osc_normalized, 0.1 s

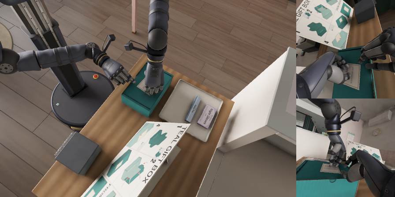R 491 88 969, 75 27 -60, 66 -28 70, 4, tips 16 33 124, 16 61 126, 6 44 74, -10 40 66, -21 40 59. L 555 125 956, -12 13 -98, -67 72 18, 16, tips 15 -32 124, 21 -62 125, 4 -64 125, -13 -63 122, -27 -65 109. Base. Camera 789 -203 1632, -25 37 -89, 73 68 8

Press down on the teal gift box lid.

[0.000, 0.000, 0.000, 0.000, 0.000, 0.000, 0.92, 0.000, 0.000, 0.000, 0.000, 0.000, 0.000, 0.000, 0.000, 0.000, 0.000, 0.000, 0.000, 0.000, 0.000, 0.000, 0.000, -0.003, -0.001, 0.009, 0.000, 0.064, 0.49, 0.000, 0.000, 0.000, 0.000, 0.000, 0.000, 0.000, 0.000, 0.000, 0.000, 0.000, 0.000, 0.000, 0.000, 0.000, 0.000, 0.000, 0.000]
